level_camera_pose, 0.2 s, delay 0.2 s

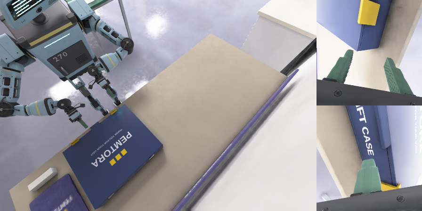R -582 968 332, 51 64 -57, 43 -77 -48, 0. L -401 909 550, 49 68 -55, -45 73 50, 55. Base. Camera 1850, -6 89 45, 100 6 0
R354742333551564443543423452000 L400727388549568445455573550055 B500500500

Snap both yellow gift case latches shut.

R368744339551564443543423453000 L405720399548570447453571552070
